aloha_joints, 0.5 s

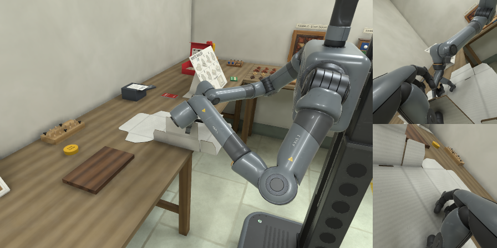R joints 30 34 -46 98 30 -59 28, 600 -76 782, 0 1 -100, 89 46 0, 27, tips 17 16 107, 27 76 108, 6 44 75, -13 40 67. L joints 8 42 -11 122 86 -61 -39, 505 108 914, 16 -43 -89, -30 83 -46, 30, tips 17 -15 108, 27 -78 109, 6 -44 75, -13 -40 67. Torso joints 624. Base. Camera 181 955 1395, 32 -82 -47, -93 -38 2
[0.148, 0.727, -0.187, 2.123, 1.496, -1.060, -0.678, 0.31, 0.017, -0.015, 0.108, 0.027, -0.078, 0.109, 0.006, -0.044, 0.075, -0.013, -0.040, 0.067, 0.525, 0.598, -0.811, 1.702, 0.517, -1.022, 0.480, 0.29, 0.017, 0.016, 0.107, 0.027, 0.076, 0.108, 0.006, 0.044, 0.075, -0.013, 0.040, 0.067, 0.624, 0.000, 0.000, 0.000]

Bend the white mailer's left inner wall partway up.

[0.230, 0.661, -0.346, 2.139, 1.322, -1.000, -0.540, 0.31, 0.017, -0.015, 0.108, 0.027, -0.078, 0.109, 0.006, -0.044, 0.075, -0.013, -0.040, 0.067, 0.520, 0.589, -0.827, 1.676, 0.510, -1.015, 0.479, 0.32, 0.019, 0.013, 0.107, 0.027, 0.080, 0.111, 0.006, 0.044, 0.074, -0.013, 0.040, 0.066, 0.623, 0.000, 0.000, 0.000]
